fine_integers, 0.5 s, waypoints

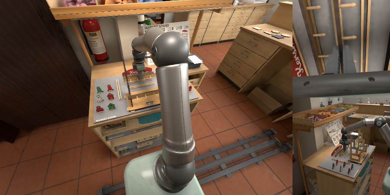R 604 1 58, 1 0 -100, -100 0 -1, 5. Base. Camera 7 129 551, 62 -18 -76, -28 -96 0
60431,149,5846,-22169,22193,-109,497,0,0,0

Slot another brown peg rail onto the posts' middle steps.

54260,1407,23324,-20817,20843,-2690,0,6,13,0
